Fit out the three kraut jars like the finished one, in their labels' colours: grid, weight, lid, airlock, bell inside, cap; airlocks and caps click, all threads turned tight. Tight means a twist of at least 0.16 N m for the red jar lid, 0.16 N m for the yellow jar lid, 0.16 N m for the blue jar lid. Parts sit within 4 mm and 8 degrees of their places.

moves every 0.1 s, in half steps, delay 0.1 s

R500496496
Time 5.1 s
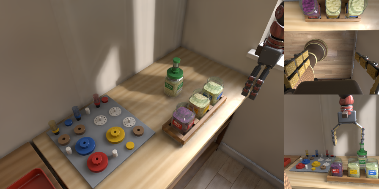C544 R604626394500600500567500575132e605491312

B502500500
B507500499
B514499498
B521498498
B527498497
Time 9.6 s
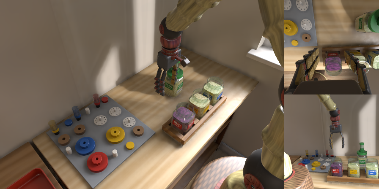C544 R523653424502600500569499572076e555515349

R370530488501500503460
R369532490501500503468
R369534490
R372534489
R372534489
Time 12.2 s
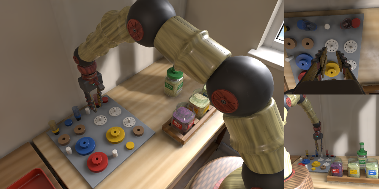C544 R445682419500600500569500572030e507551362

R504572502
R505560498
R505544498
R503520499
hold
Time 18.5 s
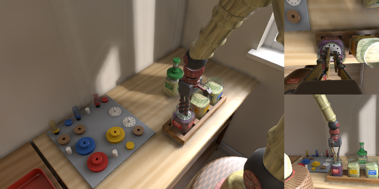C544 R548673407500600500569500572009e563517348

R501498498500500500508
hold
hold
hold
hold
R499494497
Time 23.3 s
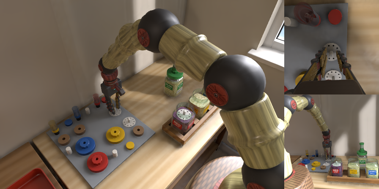C544 R462700434500600500569500573030e513560373

R503496499
hold
hold
hold
hold
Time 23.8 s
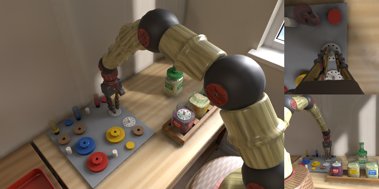C544 R463700434500600500569500572011e513560373

hold
hold
hold
R501492498
R501482498
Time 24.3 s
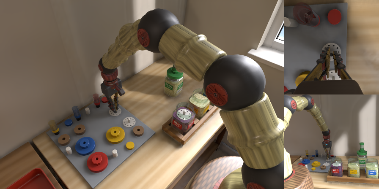C544 R463700434500600500569500572009e513560373

R510460498
R522436499
R546418498
R576414495
R597420496
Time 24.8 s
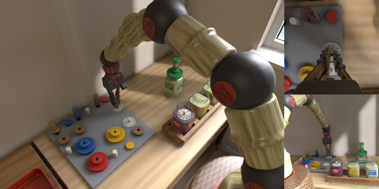C544 R467688434500600500569500572009e519550370

R610432497
R614442496
R619450496
R622454495
R622458495
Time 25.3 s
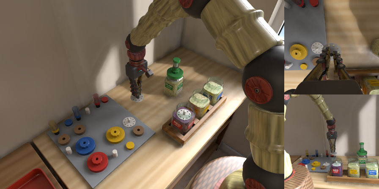C544 R499669433499600500569500572009e541529362

R622460493
R624464494
R626470495
R626474495
R626476495
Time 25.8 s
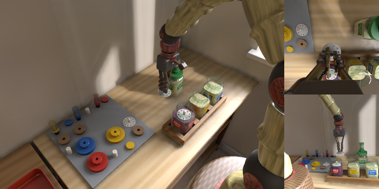C544 R529661432499600500569501572009e555521357

R626478495
R622484493
R613492494
R589502494
R558510496
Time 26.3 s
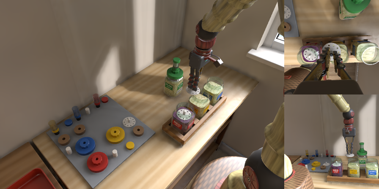C544 R562656431499600500569501572009e570516353

R529510497
R510504498
hold
hold
hold
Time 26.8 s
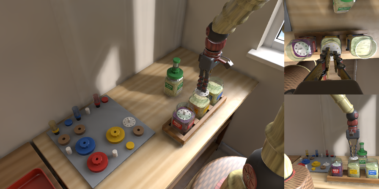C544 R570659431500600500569500572009e573517354

hold
hold
R498496495
hold
hold
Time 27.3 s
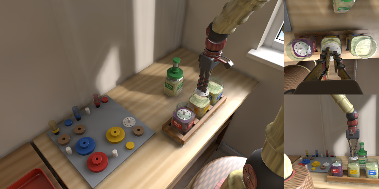C544 R570659431500600500569500572009e573517354

hold
hold
R502504496
R502516496
R501534498
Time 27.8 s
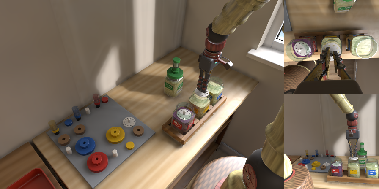C544 R570660430500600500569500572009e573517354

R501546498
R499550497
R499540497
R500526496
R502512496
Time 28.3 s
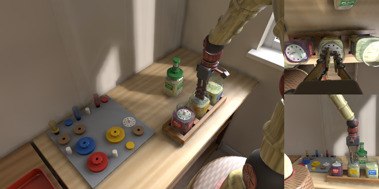C544 R570672431500600499569500572009e573524362

hold
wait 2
R499500497500500500510
R499500497500500500508
hold
hold
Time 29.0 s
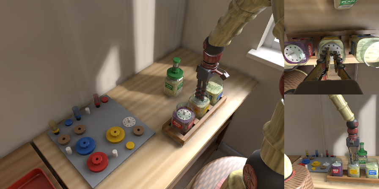C544 R570673431500600500569500572009e573524362

hold
hold
R502492496
R502482496
R500470496
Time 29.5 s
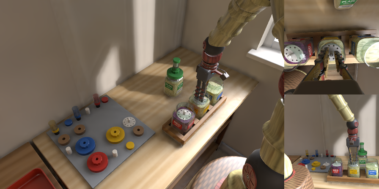C544 R570673431500600500569500572017e573524362

R499450497
R495436496
R476444494
R449464493
R414490492
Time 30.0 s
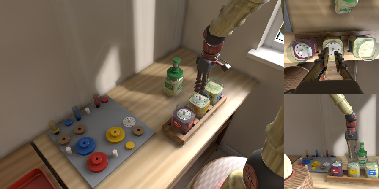C544 R567660430500600500569500572017e572518355

R387508489
R374524485
R373532483
R376538480501498503500
R376540480
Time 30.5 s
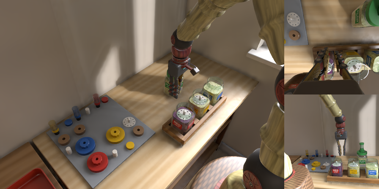C544 R532667427501600500569499573017e555522357

R377544478
R379548479
R380552475
R384554472
R392554472
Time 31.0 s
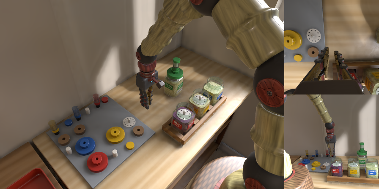C544 R499681421501600500569499573017e536533362

R405552473
R434540476
R461524484
R486510492
hold
